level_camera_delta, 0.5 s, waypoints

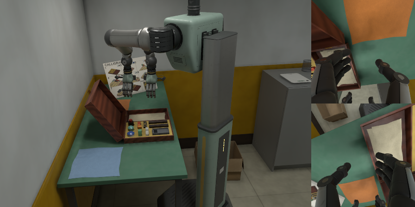R -49 715 1694, 0 100 0, -20 0 -98, 61, tips 0 -40 145, 23 38 146, 0 38 147, -23 39 147. L -213 716 1726, 1 100 0, 20 0 98, 61, tips 0 40 145, 23 -38 146, 0 -39 146, -23 -39 146. Base. Camera 858, -2 42 91, 100 4 0

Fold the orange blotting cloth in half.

R500501502500500500501t500500500i500501500m500501500r500500500 L499501502500500500501t500500500i500500500m500500500r500500500 B600457552
